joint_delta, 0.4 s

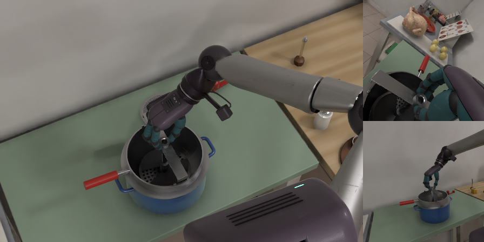R joints 30 54 72 90 -10 60 -77, 468 237 183, -4 8 -100, -33 94 9, 18, tips 15 29 124, 24 63 125, 6 62 125, -10 42 56, -22 42 51. Torso joints 722. Camera -263 298 1364, 55 -8 -83, -12 -99 1

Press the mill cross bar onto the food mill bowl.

R498507497497499500497485t501516495i498489496m500494498r500501500l501500500
